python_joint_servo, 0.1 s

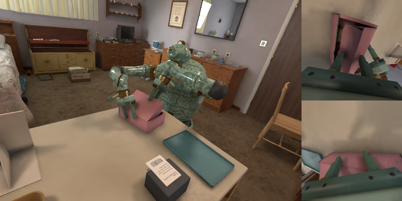R joints 115 24 -82 82 -103 91 32, 639 -29 54, 2 44 -90, -4 -90 -44, 60. L joints 134 23 -83 123 -131 108 -27, 507 16 137, 48 -15 -86, 87 -3 49, 42. Torso joints 93. Base. Camera 1215 465 550, -75 -49 -45, -59 80 13
right.servo_j([1.999, 0.426, -1.433, 1.423, -1.806, 1.581, 0.563])
right.gripper.move(0.060)
left.servo_j([2.331, 0.394, -1.443, 2.143, -2.278, 1.884, -0.474])
left.gripper.move(0.042)
torso.move(0.093)
base.move(0.000, 0.000, 0.000)

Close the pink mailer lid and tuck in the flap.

right.servo_j([2.000, 0.425, -1.433, 1.422, -1.801, 1.586, 0.553])
left.servo_j([2.319, 0.407, -1.452, 2.155, -2.302, 1.863, -0.477])
